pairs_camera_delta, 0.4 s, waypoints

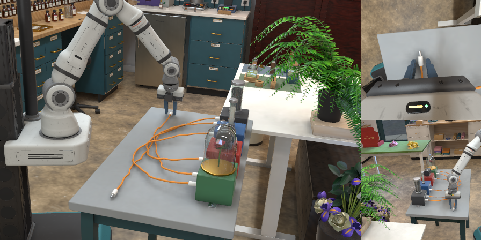R -44 -39 1897, -2 83 56, 97 14 -17, 26. Camera 687, 6 -93 -37

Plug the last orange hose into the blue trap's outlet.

position x=+0 y=+8 z=+5 rotation rx=+0.0 ry=+0.0 rz=-0.1
